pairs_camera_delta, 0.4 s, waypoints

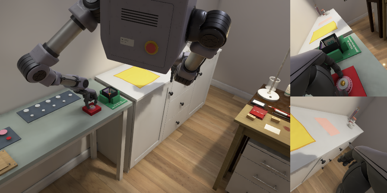R 195 -135 1589, -10 83 55, 36 -49 80, 96, tips 15 -12 123, 26 105 124, 5 106 125, -16 106 122, -40 102 103. L -319 51 1381, 1 87 48, -49 43 -76, 18, tips 15 -22 124, 22 -68 125, 5 -44 74, -11 -40 66, -27 -38 59. Base. Camera 872, 10 -83 -55

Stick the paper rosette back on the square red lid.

R: position x=+1 y=+1 z=+1 | L: position x=+0 y=+2 z=+0 rotation rx=-0.4 ry=-0.2 rz=+0.2 grip=-8 thumb thumb_x=+1 thumb_y=-6 thumb_z=-1 index index_x=-1 index_y=+4 index_z=-1 middle middle_x=+0 middle_y=+0 middle_z=-3 ring ring_x=+0 ring_y=+0 ring_z=-3 little little_x=+0 little_y=+0 little_z=-2 | base forward=+0 left=+0 turn_left=+0.0
